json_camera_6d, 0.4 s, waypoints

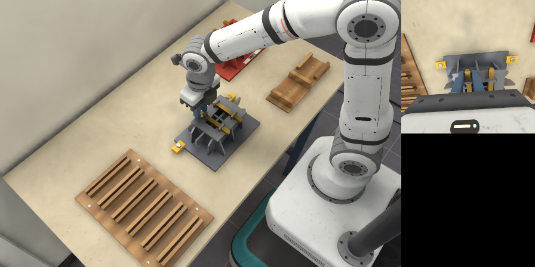R -1 -65 1020, 0 53 85, 65 -64 40, 19. Camera 928, 0 -53 -85
{"arm": {"position": [-0.001, -0.065, 1.020], "rotation": [-0.758, -0.551, 0.349, 0.652, -0.643, 0.402], "gripper": 0.019}}

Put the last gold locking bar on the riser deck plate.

{"arm": {"position": [-0.002, -0.070, 1.013], "rotation": [-0.758, -0.550, 0.350, 0.652, -0.643, 0.402], "gripper": 0.026}}
